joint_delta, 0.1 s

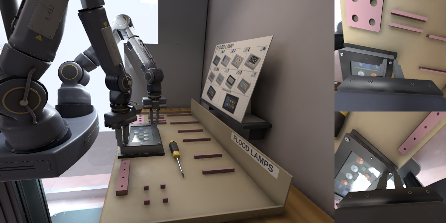R joints -38 37 -15 133 -25 22 93, 299 -88 65, 0 0 -100, -69 -73 0, 17. L joints 0 44 16 108 -47 44 -33, 433 115 64, 0 0 -100, 99 11 0, 17. Torso joints 531. Base. Camera 369 -672 365, 15 94 -30, 99 -15 2

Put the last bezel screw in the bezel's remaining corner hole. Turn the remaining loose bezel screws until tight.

R568492577500395522284500 L443491427500560470773500 B500500500
